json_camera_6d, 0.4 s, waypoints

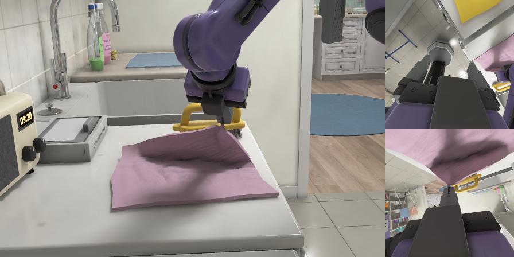R 57 -25 825, 17 45 88, -96 -13 26, 2. L 189 -97 473, 4 96 27, -70 -17 70, 94. Camera 315, -4 -96 -27
{"right": {"position": [0.057, -0.025, 0.825], "rotation": [-0.231, 0.885, -0.405, -0.957, -0.132, 0.257], "gripper": 0.002}, "left": {"position": [0.189, -0.097, 0.473], "rotation": [-0.715, 0.216, -0.665, -0.698, -0.172, 0.695], "gripper": 0.094}}

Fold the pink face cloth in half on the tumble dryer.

{"right": {"position": [0.048, 0.042, 0.779], "rotation": [-0.061, 0.986, -0.157, -0.978, -0.027, 0.208], "gripper": 0.000}, "left": {"position": [0.189, -0.097, 0.473], "rotation": [-0.715, 0.217, -0.665, -0.698, -0.173, 0.695], "gripper": 0.094}}
